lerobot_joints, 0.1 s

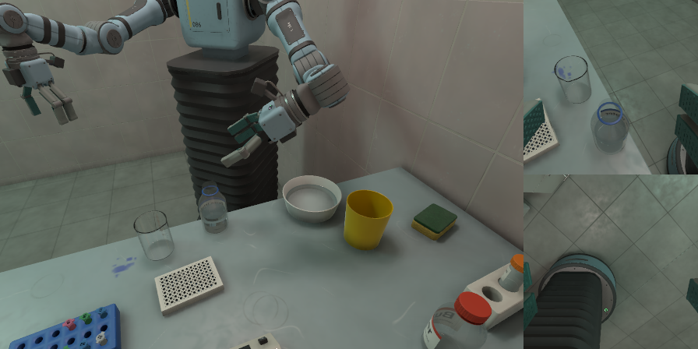R joints 69 0 45 0 -114 0, 553 -212 247, 0 0 -100, 0 -100 0, 120. L joints 42 37 58 85 -98 103, 502 302 240, 29 -78 -56, -94 -35 0, 107. Torso joints 396. Camera 950 590 533, -74 -36 -57, -42 91 -3
{"right_j1.pos": 69.0, "right_j2.pos": 0.0, "right_j3.pos": 45.3, "right_j4.pos": 0.0, "right_j5.pos": -114.3, "right_j6.pos": 0.0, "right_grip.pos": 100, "left_j1.pos": 42.2, "left_j2.pos": 37.5, "left_j3.pos": 58.1, "left_j4.pos": 84.5, "left_j5.pos": -97.7, "left_j6.pos": 103.0, "left_grip.pos": 89, "t1.pos": 396.1}

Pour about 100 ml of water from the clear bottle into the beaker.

{"right_j1.pos": 69.3, "right_j2.pos": 0.0, "right_j3.pos": 45.1, "right_j4.pos": 0.0, "right_j5.pos": -114.4, "right_j6.pos": 0.0, "right_grip.pos": 100, "left_j1.pos": 42.4, "left_j2.pos": 37.5, "left_j3.pos": 58.3, "left_j4.pos": 84.6, "left_j5.pos": -97.9, "left_j6.pos": 103.3, "left_grip.pos": 89, "t1.pos": 371.8}
